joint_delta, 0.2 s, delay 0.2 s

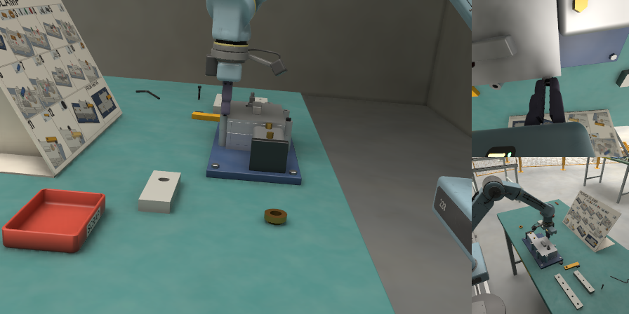R joints 11 38 3 91 -18 59 -28, 610 -79 90, 1 1 -100, -9 100 1, 8. Torso joints 507. Base. Camera 571 902 317, 1 -95 -31, -100 -4 8

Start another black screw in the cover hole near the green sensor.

R400510350491613510962492 B500500500
